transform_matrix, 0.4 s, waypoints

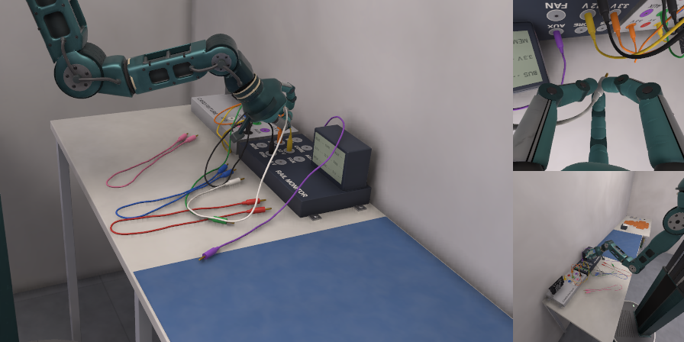R 509 -297 152, 88 9 -46, 27 72 64, 7, tips 0 -10 151, 12 7 151, -10 6 151. Base. Camera -589 -1072 677, 71 54 -45, 63 -77 6
matrix: -0.389 0.266 0.882 0.509 0.689 0.719 0.087 -0.297 -0.611 0.642 -0.464 0.152; gripper: 0.007; thumb: 0.000 -0.010 0.151; index: 0.012 0.007 0.151; middle: -0.010 0.006 0.151
base: 0.000 0.000 0.000

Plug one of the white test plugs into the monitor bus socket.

matrix: -0.724 -0.040 0.689 0.553 0.070 0.989 0.131 -0.283 -0.686 0.143 -0.713 0.151; gripper: 0.000; thumb: 0.000 0.002 0.144; index: -0.003 -0.003 0.141; middle: 0.007 -0.003 0.141
